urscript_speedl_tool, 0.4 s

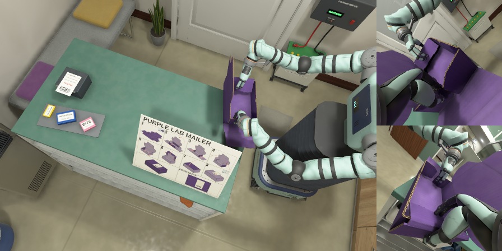R 365 1167 717, -5 100 -7, -49 -9 -87, 45, tips 12 2 104, 18 56 105, 4 64 105. L 331 1184 515, -17 98 3, -4 2 -100, 0, tips 6 -35 103, 17 -43 105, 4 -45 106. Base. Camera 2101, 7 92 38, 100 -8 0

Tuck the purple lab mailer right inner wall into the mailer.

speedl(in_tool([-0.002, -0.001, 0.005, 0.00, 0.00, 0.00]), a=5) # right
rq_move(159) # right
set_thumb([0.000, 0.000, 0.000]) # right
set_index([0.000, 0.000, 0.000]) # right
set_middle([0.000, 0.000, 0.000]) # right
speedl(in_tool([0.000, 0.000, 0.000, 0.00, 0.00, 0.00]), a=5) # left
rq_move(255) # left
set_thumb([0.000, 0.000, 0.000]) # left
set_index([-0.003, 0.002, -0.003]) # left
set_middle([0.000, 0.000, 0.000]) # left
set_base([0.000, 0.000, 0.000])
